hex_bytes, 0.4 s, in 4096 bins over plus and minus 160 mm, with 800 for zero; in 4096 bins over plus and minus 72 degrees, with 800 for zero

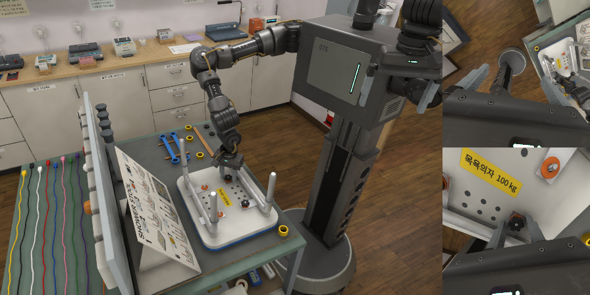R 24 814 859, -1 100 0, -92 -1 39, 41. L 385 319 574, 0 100 0, -96 0 29, 110. Base. Camera 876, 0 61 79, 100 1 0

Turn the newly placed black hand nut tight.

7FC7FC7FF8018062BE9F6800800800800800800000800800800
